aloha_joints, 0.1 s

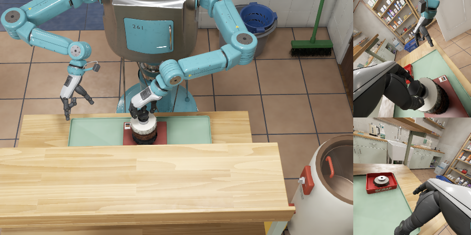R joints 85 59 -86 132 -144 88 -54, 505 -229 139, 29 31 -91, 72 -69 0, 66, tips 15 -8 124, 15 101 125, 6 43 74. L joints 101 27 -87 91 92 -57 -1, 540 19 192, 0 1 -100, -43 90 1, 31, tips 15 -15 124, 15 -79 125, 6 -43 73. Torso joints 262. Base. Camera 1506 192 1572, -57 -3 -82, -7 100 1
[1.757, 0.480, -1.512, 1.590, 1.599, -1.002, -0.021, 0.33, 0.015, -0.015, 0.124, 0.015, -0.079, 0.125, 0.006, -0.043, 0.073, 1.489, 1.028, -1.494, 2.306, -2.518, 1.528, -0.934, 0.69, 0.015, -0.008, 0.124, 0.015, 0.101, 0.125, 0.006, 0.043, 0.074, 0.262, 0.000, 0.000, 0.000]

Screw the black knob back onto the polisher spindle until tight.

[1.799, 0.477, -1.570, 1.738, 1.267, -1.054, 0.635, 0.34, 0.015, -0.014, 0.124, 0.014, -0.079, 0.125, 0.006, -0.043, 0.074, 1.484, 1.027, -1.497, 2.302, -2.523, 1.525, -0.933, 0.69, 0.015, -0.009, 0.125, 0.015, 0.102, 0.126, 0.006, 0.044, 0.074, 0.264, 0.000, 0.000, 0.000]
